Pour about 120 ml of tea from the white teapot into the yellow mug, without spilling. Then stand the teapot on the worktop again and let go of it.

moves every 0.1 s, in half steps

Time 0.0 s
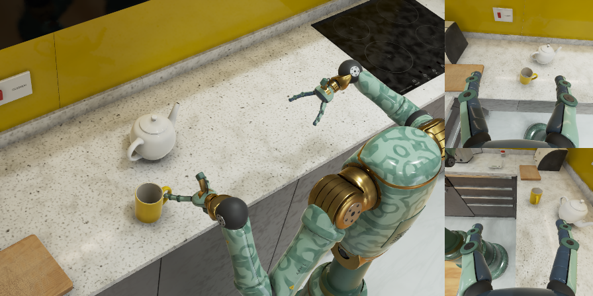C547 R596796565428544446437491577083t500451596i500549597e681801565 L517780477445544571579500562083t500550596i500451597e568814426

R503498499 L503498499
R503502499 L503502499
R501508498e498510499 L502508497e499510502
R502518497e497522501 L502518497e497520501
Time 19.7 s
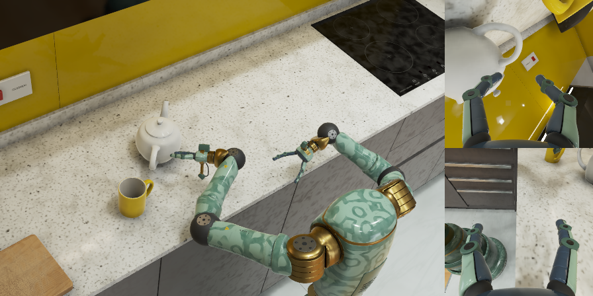C547 R596859565428544446437491577083t500450596i500549597e681864567 L512847560403517517476433430040t500525596i500475597e535842493

L504500498452508518500
L504502498461506514500e501500503
L501500498471504511500
L501500498482504508500
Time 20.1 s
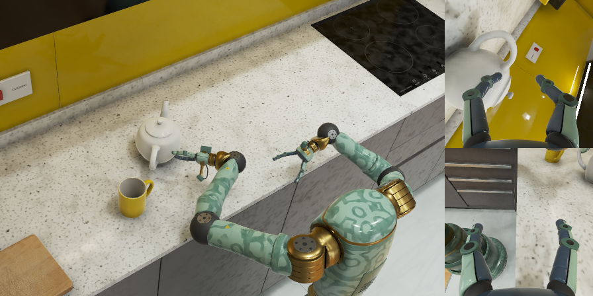C547 R596859565428544446437491577083t500450596i500549597e681864567 L512848560402511517482413455040t500525596i500475597e535842493

L501498498492502502500
hold
L502498497500500500500
hold
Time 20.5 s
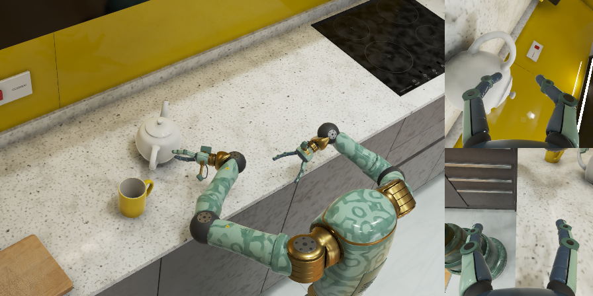C547 R596859565428544446437491577083t500450596i500549597e681864567 L512848561402511518483411459040t500525596i500475597e535841493

hold
Lt500498501i500501500
Lt500487503i500501503
Lt500472502i500510505
Lt500460495i500515505
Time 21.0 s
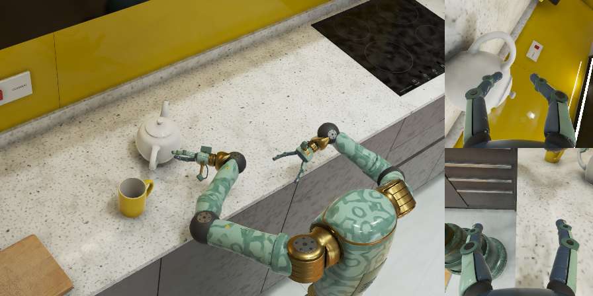C547 R596859565428544446437491577083t500450596i500549597e681864567 L512848560402511518483411458027t500514599i500476600e535841493

Lt500460487i500516503
hold
hold
Lt500491493i500511499
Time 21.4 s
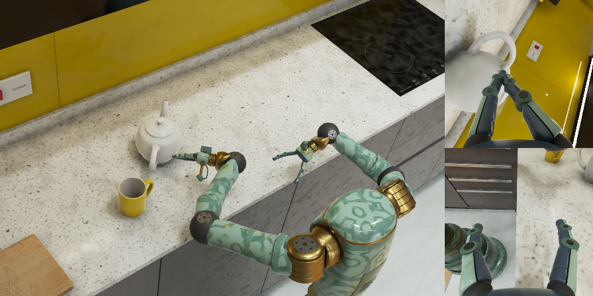C547 R596859565428544446437491577083t500450596i500549597e681864567 L513848560402511518483411458000t500484594i500479604e535841493

Lt500492494
L499500497t500493494i500511500
L497506498t500492493
L491514499
L486524501t500491492i500509500
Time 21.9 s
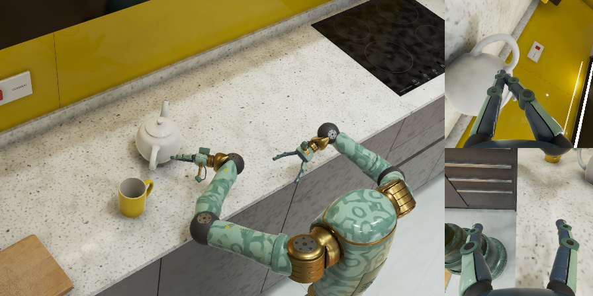C547 R596859565428544446437491577083t500450596i500549597e681864567 L511850561402511518483411459000t500486595i500479604e535842492

L480530502
L475528504502498501500t500491492
L467522504t500491491
L465512505500500500500t500492492i500508500
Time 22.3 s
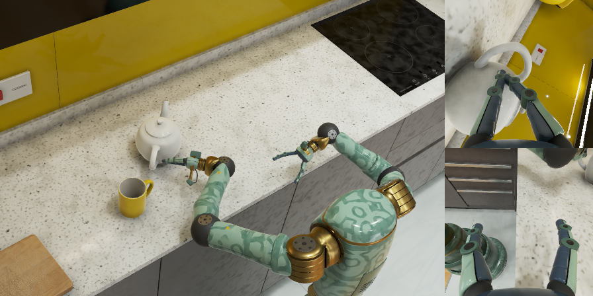C547 R596859565428544446437491577083t500450596i500549597e681864567 L505856562402510517484411458000t500486594i500479604e536844493

L464504502t500489489
L466500503t500491491i500507500
L467502504t500491491
L469506505t500492492i500506500
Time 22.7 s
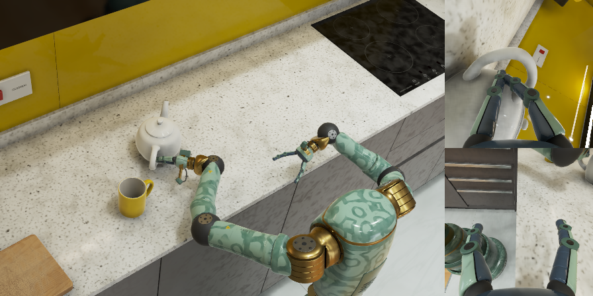C547 R596859565428544446437491577083t500450596i500549597e681864567 L497857564402510517483411458000t500486593i500479604e536844493

L471508506t500492491
L474510505t500491491
L475510506503500499500t500490490
L475508506504500500500t500492492
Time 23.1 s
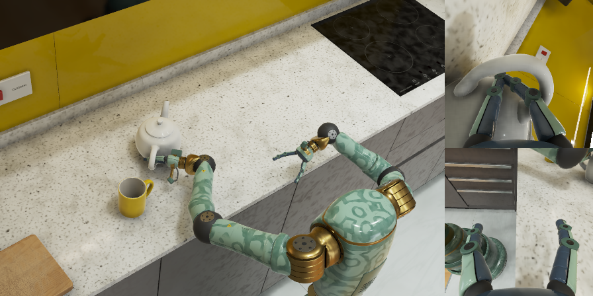C547 R596859565428544446437491577083t500450596i500549597e681864567 L491860566402510517483411457000t500486592i500478604e538845495

L476508505505500499500t500489490
L480506502508500498500i500505500
L487504499510498499500t500490491
L493502500508498498500t500492492
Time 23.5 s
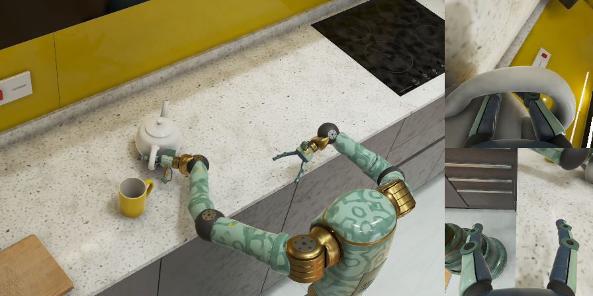C547 R596859565428544446437491577083t500450596i500549597e681864567 L487861567402510516483414452000t500485592i500477604e539845497

L496500500505500499500t500493493
hold
Li500505500
Lt500494494
hold
Lt500503500i500491499
L502498497t500515503i500477494
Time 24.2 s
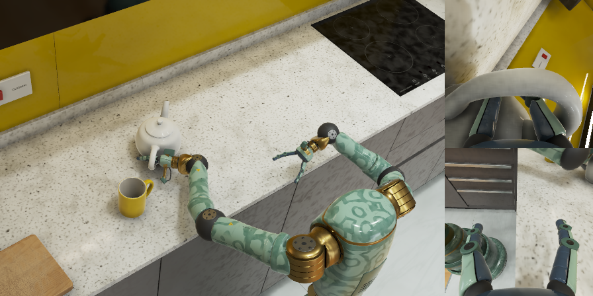C547 R596859565428544446437491577083t500450596i500549597e681864567 L486861567402510517483415450000t500486592i500477604e539845498

Lt500518503i500478494
Lt500518503i500481494
Lt500518501i500478490
Lt500517500i500478491
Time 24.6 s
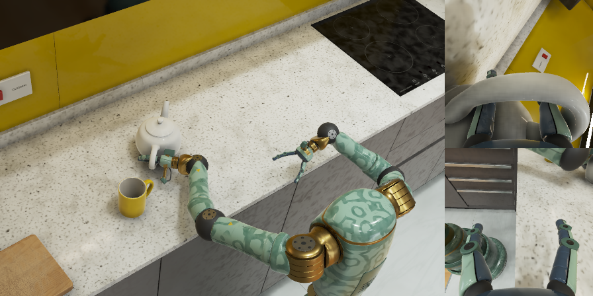C547 R596859565428544446437491577083t500450596i500549597e681864567 L486862567402510517483415451021t500499593i500467603e539846498

Lt500517499i500477490
Lt500516499i500476490
Lt500517499i500473490
Lt500523503i500472489
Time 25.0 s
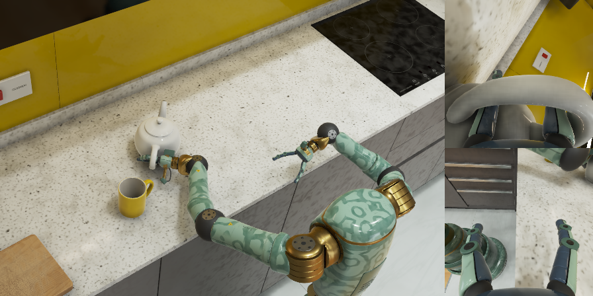C547 R596859565428544446437491577083t500450596i500549597e681864567 L486862567402510517483414452016t500502588i500475604e539846498

hold
hold
L502492497
L502488497t500523508
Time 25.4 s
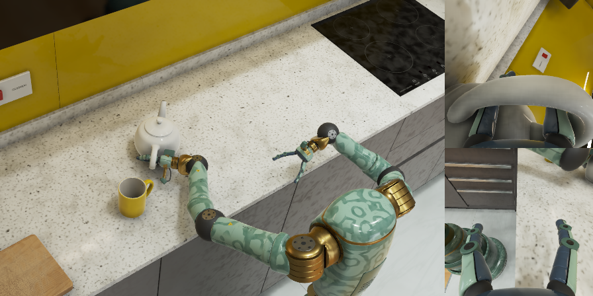C547 R596859565428544446437491577083t500450596i500549597e682864567 L486862567402510517483414452002t500504590i500491602e539845498

L502482497t500531507
L502478497506500497500t500538503
L502470497508500498500t500536499
L502462497511500497500t500528498i500467497
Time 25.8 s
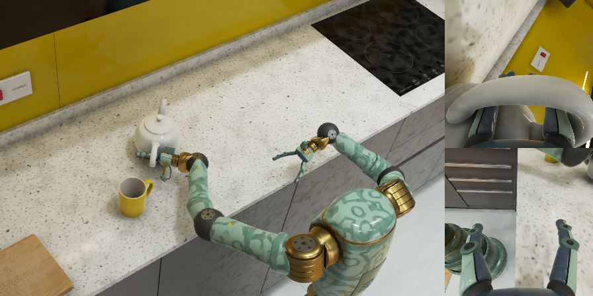C547 R596859565428544446437491577083t500450596i500549597e682864567 L486858567402509517484414452015t500516600i500490602e538844497

L502456497512500495500t500519496
L503456495510500494500
L503462495509500496500
L502468497
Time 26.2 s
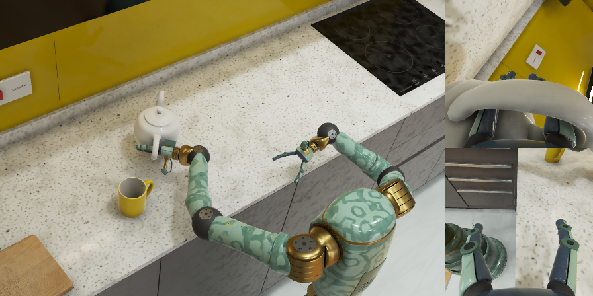C547 R596859565428544446437491577083t500450596i500549597e682864567 L486850566402510517482416449015t500517598i500491602e537841496

L502476497
L502482497508500498500
hold
hold
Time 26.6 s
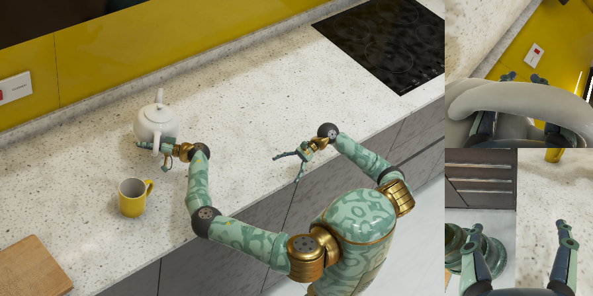C547 R596859565428544446437491577083t500450596i500549597e682864567 L486847566402510517483417448016t500519598i500492602e536840496

hold
L501492494506500497500
L501488487
L499484478
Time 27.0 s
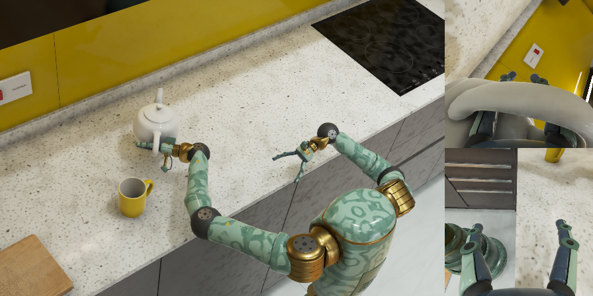C547 R596859565428544446437491577083t500450596i500549597e682864567 L486847565402510517482417448016t500519598i500492602e536840494

L498480471
L497474461505500496500
L495470453
L492464442506500497500
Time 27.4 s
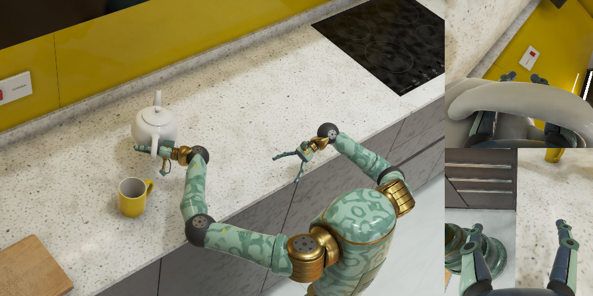C547 R596859565428544446437491577083t500450596i500549597e682864567 L485842558402511517481416448016t500519598i500492602e532838486

L492460435507502495500
L490456427
L490456422505500496500
L489456420505500496500e489474431
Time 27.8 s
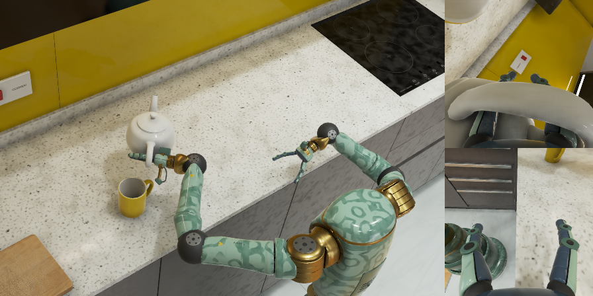C547 R596859565428544446437491577083t500450596i500549597e682864567 L483834542403513519479417448017t500519598i500492602e528835471

L487460418505500496500
L488466417505500496500
L488470417505500496500
L488474414506502494500
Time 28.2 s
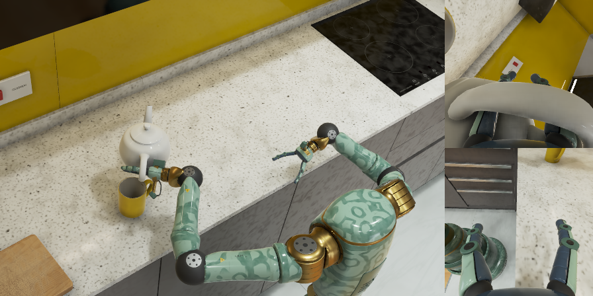C547 R596859564428544446437491577083t500450596i500549597e681864567 L480828524403514519478417449017t500520598i500492602e528830453

L489480412
L489484412
L489490412505500496500
L489492412
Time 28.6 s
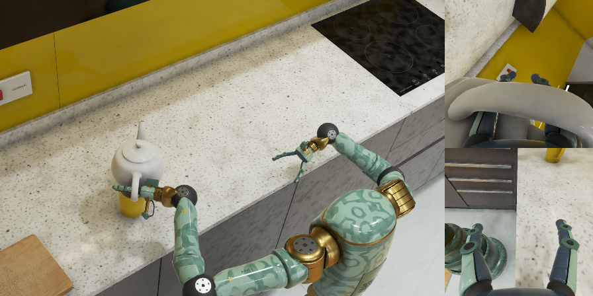C547 R596859564428544446437491577083t500450596i500549597e681864567 L476825505403516520476417450017t500520598i500492602e533827435

L490494413505502496500
L489494415506502494500
L490494418505500496500
L492500426500500496500
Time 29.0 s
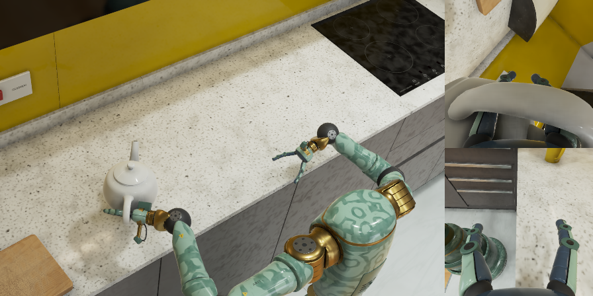C547 R596859564428544446437491577083t500450596i500549597e681864567 L473825486404518521474417450018t500520598i500492602e542822420

L494508434496500495500
L497514450493500496500
L500518465490500497500
L501518478492502498500
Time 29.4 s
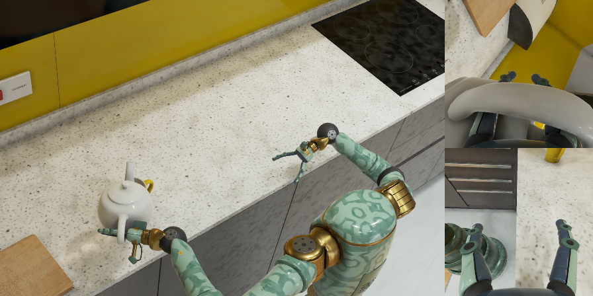C547 R596859564428544446437491577083t500450596i500549597e681864567 L472829475404521520472413458018t500520598i500492602e549820414

L504512486494500499500
L505506491498500499500e501506498
L503502495
L504496498504500498500
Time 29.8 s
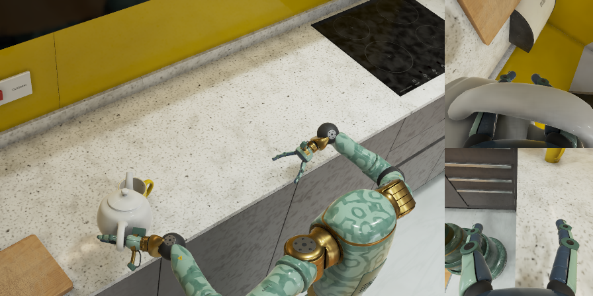C547 R596859564428544446437491577083t500450596i500549597e681864567 L471832473404521519473411464018t500520598i500492602e550820413

hold
hold
hold
hold
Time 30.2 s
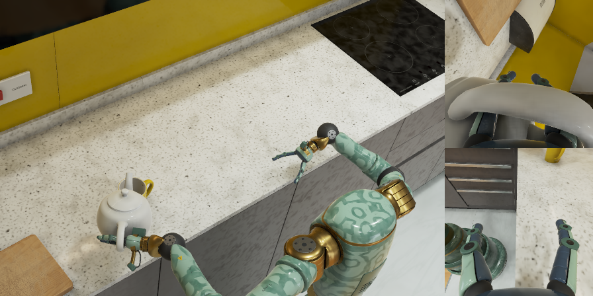C547 R596859564428544446437491577083t500450596i500549597e681864567 L471832473404522519473411464018t500520598i500492602e550820413

hold
L506494501
hold
hold
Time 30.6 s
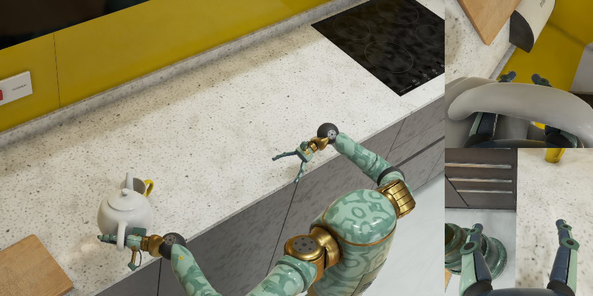C547 R596859564428544446437491577083t500450596i500549597e681864567 L472832473404522519473411464018t500520598i500492602e550820413

L504494500
hold
hold
L504496500504500498500
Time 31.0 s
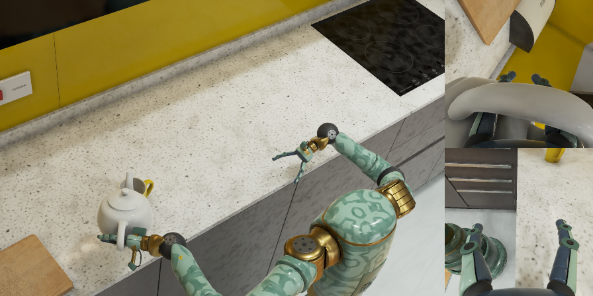C547 R596859564428544446437491577083t500450596i500549597e681864567 L472832473404522519473411464018t500520598i500492602e550820413

L504496500502500497500
L503496502498500499500
L505496503494502499500
L505496503492502498500
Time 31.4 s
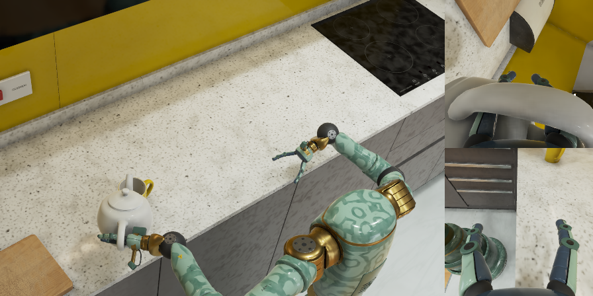C547 R596859564428544446437491577083t500450596i500549597e681864567 L472833473404522518473409470018t500520598i500492602e549820413

L505496503492502498500
L504496505491502499500
L504494505489500498500
L504490505489500498500
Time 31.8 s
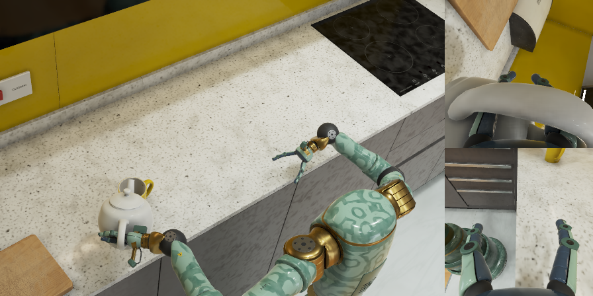C547 R596859564428544446437491577083t500450596i500549597e681864567 L472833474404524516473406481018t500520598i500492602e548820414

L506488506492502498500
L506484506492500498500
L504482505494500499500
L503482502497500498500
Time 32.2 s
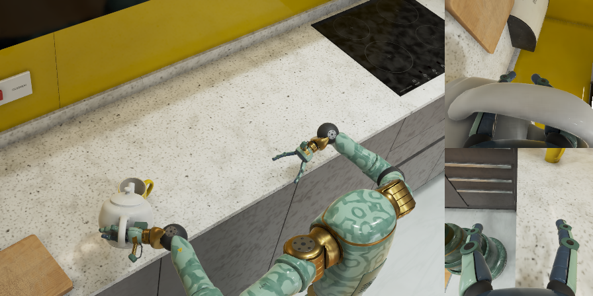C547 R596859564428544446437491577083t500450596i500549597e681864567 L472831476404525514474404491018t500520598i500492602e547820416

L503484502497500498500
L505486503
L504490500
L504492500504500498500
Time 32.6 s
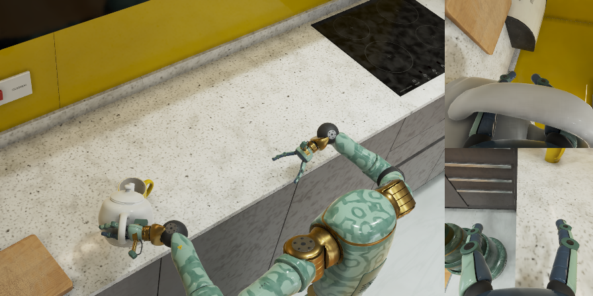C547 R596859564428544446437491577083t500450596i500549597e681864567 L472829476404525513474404495018t500520598i500492602e546820416

hold
hold
hold
hold
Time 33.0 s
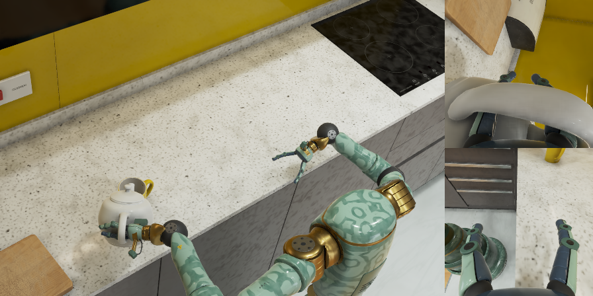C547 R596859564428544446437491577083t500450596i500549597e681864567 L472829476404525513474404495018t500520598i500492602e546820416

L504490500501500498500
L505484503497500498500
L504482505497500498500
L504482505497500498500
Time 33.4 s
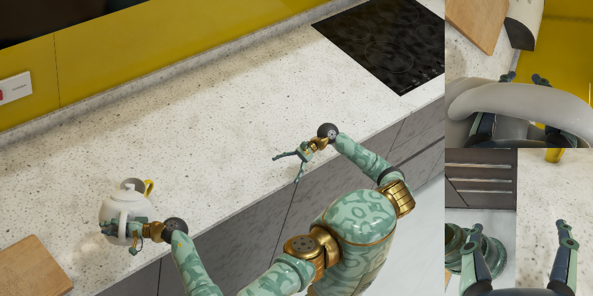C547 R596859564428544446437491577083t500450596i500549597e681864567 L472827477404526512474403500018t500520598i500492602e545820417

hold
hold
hold
hold
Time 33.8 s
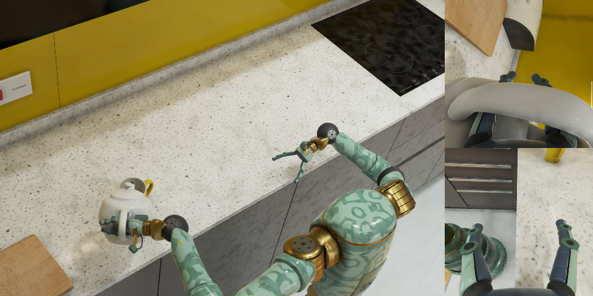C547 R596859564428544446437491577083t500450596i500549597e681864567 L472826477404526511474403502018t500520598i500492602e545820417

hold
L504490500502500497500
L505488503499500497500
L504488505
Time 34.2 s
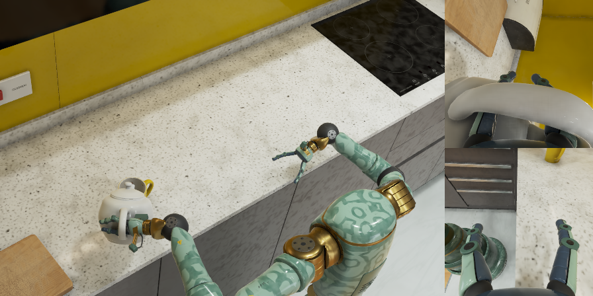C547 R596859564428544446437491577083t500450596i500549597e681864567 L472826477404527511474404504018t500520598i500492602e545820418

L505488503501500498500
L504488500
hold
hold
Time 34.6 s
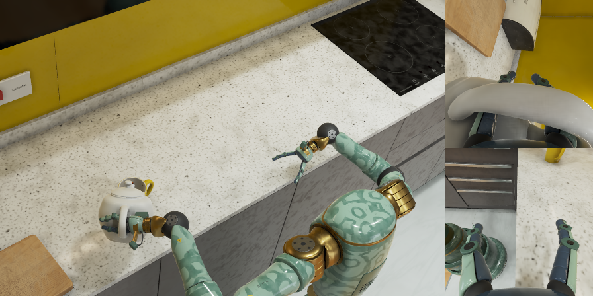C547 R596859564428544446437491577083t500450596i500549597e681864567 L472825478404527510474404506018t500520598i500492602e544820418

hold
hold
hold
L504494500504500498500
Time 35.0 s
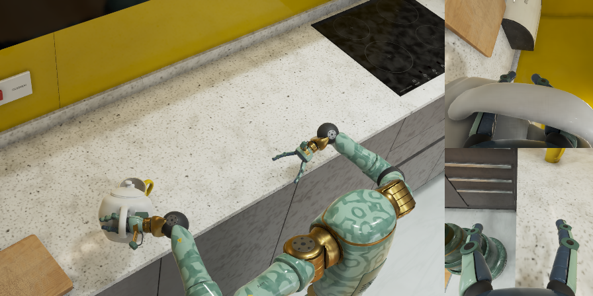C547 R596859564428544446437491577083t500450596i500549597e681864567 L472825478404526510474404506018t500520598i500492602e544820418

L504492500
L504492500501500498500
L504492500
hold
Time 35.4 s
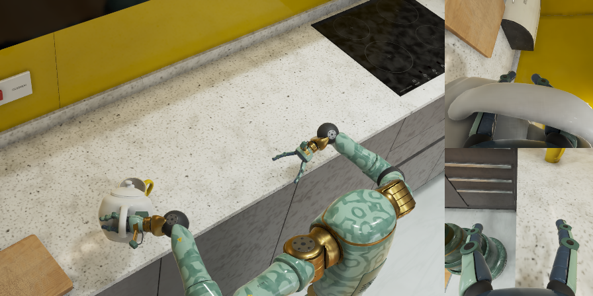C547 R596859564428544446437491577083t500450596i500549597e681864567 L472824478404526510474404507018t500520598i500492602e544820419

hold
hold
hold
hold
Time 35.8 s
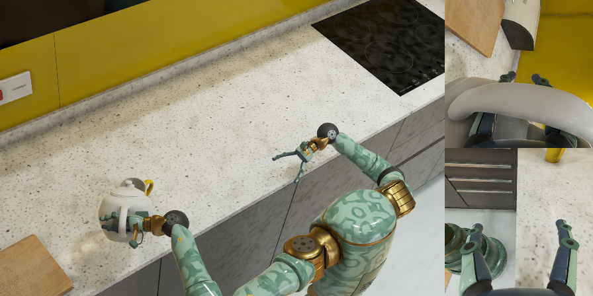C547 R596859564428544446437491577083t500450596i500549597e681864567 L472824478404526510474404507018t500520598i500492602e544820419

L504494500504500498500
L504492500
L504492500502500497500
L506492501
